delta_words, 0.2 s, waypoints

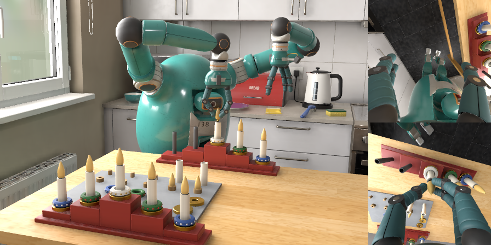R 117 275 1524, 0 100 1, 100 0 -4, 8, tips 0 -13 145, 12 12 146, -12 13 147. L 361 216 1705, 1 100 -1, -66 0 -75, 126, tips 0 75 145, 12 -74 147, -12 -74 147. Base. Camera 467, 0 20 98, 100 -1 0

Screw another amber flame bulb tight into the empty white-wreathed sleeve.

R down 2 near 2 tipaway 0 close 8t500505498i500496499m500495498 L right 0 B500500500
